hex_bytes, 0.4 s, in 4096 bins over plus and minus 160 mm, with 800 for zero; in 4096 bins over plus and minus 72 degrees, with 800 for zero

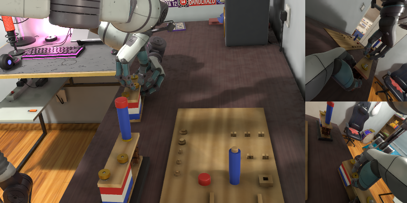R -114 522 1161, -1 100 0, -83 0 -56, 19, tips 21 35 153, 34 74 155, 9 74 155. L -115 590 1266, -68 38 -63, -68 -1 73, 38, tips 21 -28 153, 30 -85 154, 6 -88 154. Base. Camera 634, -4 46 89, 100 10 0

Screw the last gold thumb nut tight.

8028027FB805803A81FBA8068917DB7EF7E07E98017CC7EB800800800800800800CDC800800800800800800800800800800800800
